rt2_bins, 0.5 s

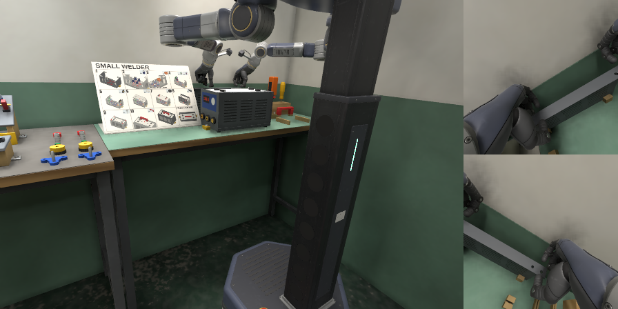R 645 -154 982, 4 14 -99, 100 0 4, 16, tips 17 25 106, 17 69 108, 6 43 74, -10 40 66, -21 39 60. L 646 42 983, 5 -14 -99, -100 1 -5, 16, tips 17 -26 106, 17 -68 107, 6 -44 74, -10 -41 66, -22 -39 59. Base. Camera -550 689 1104, 78 -53 -34, -55 -83 5

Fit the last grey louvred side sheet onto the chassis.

0 128 128 119 128 127 128 212 128 128 128 128 128 128 128 128 128 128 128 128 128 128 128 129 128 120 129 127 128 213 128 128 128 128 128 128 128 128 128 128 128 128 128 128 128 128 128 128
